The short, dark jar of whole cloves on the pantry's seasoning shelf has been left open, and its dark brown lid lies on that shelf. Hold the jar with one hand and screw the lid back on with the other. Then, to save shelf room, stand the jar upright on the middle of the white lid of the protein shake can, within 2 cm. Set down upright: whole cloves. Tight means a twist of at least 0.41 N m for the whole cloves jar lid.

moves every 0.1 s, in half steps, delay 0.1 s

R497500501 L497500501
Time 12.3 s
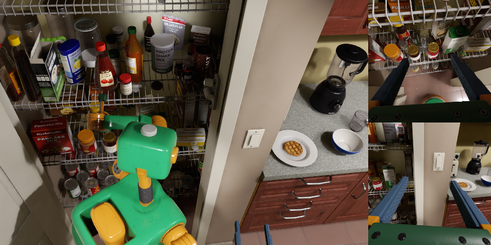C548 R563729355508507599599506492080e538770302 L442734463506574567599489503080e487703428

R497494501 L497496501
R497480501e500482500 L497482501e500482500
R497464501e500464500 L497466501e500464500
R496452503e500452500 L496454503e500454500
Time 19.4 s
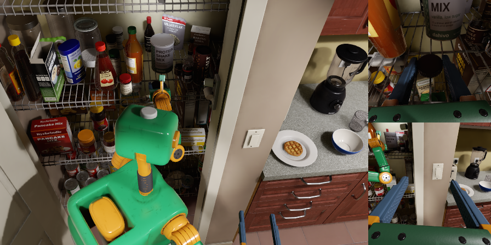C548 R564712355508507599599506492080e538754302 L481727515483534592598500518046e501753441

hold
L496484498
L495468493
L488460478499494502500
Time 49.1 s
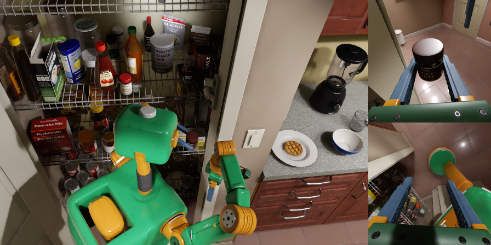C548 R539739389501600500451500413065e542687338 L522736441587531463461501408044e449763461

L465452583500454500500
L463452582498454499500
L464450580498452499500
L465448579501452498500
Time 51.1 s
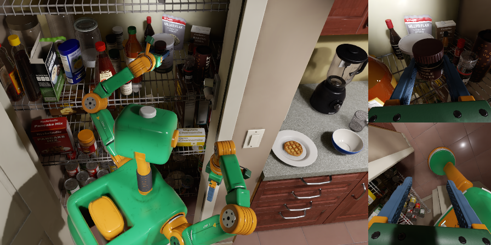C548 R539739389501600500451500413065e542687338 L490688520533532589594499465044e432697452

L485476557504476500500
L492488561
L498496562502494501500
L502500559502498501500
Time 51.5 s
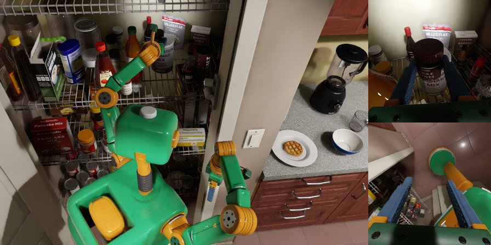C548 R539739388501600500451501413065e542687338 L487682532514531594599499485044e443691452

L504500554
L503498542
L502498528
L499498511
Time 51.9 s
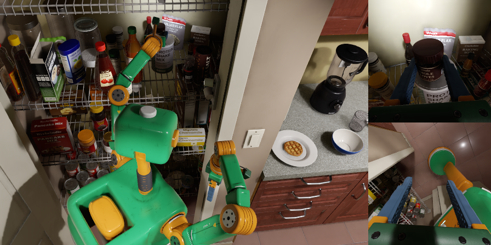C548 R539739389501600500451501413065e542687338 L488683545513532594599499486044e453692456

hold
hold
L497498496
hold
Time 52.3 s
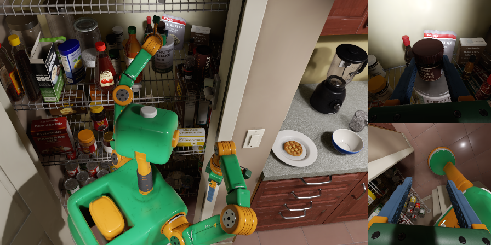C548 R539739389501600500451500413065e542687338 L488683548513531594599500486044e455693456

hold
hold
hold
L500496491
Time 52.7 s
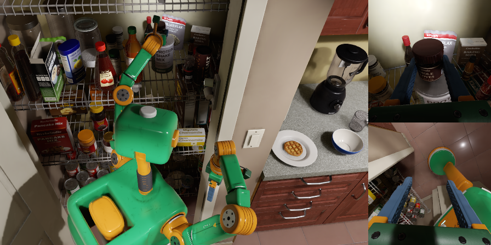C548 R539739389501600500451500413065e542687338 L489683548513531594599500486044e456693457

hold
hold
hold
hold
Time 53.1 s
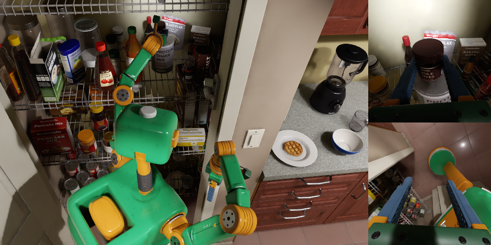C548 R539739389501600500451500413065e542687338 L489683547513531594599500486044e456693456

L501502498503500499500
L503504499505500498500
L504504500
L504506500
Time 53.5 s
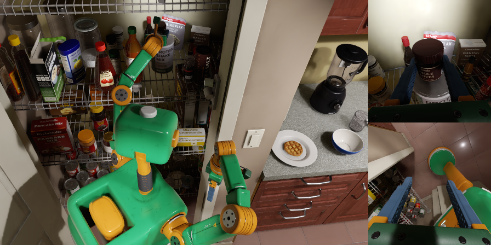C548 R539739389501600500451500413065e542687338 L489683548513529595599499486044e454693457

L506506501
L506506501
L504506500
L501508498
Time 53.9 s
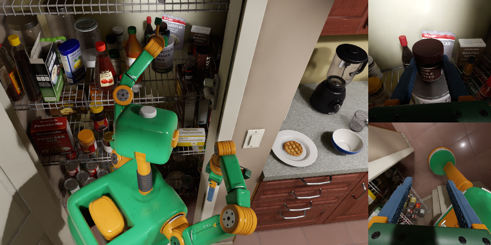C548 R539739389501600500451500413065e542687338 L491685549513529595599499486044e455694457

L497510496
L498508495
L498508495
L498508495
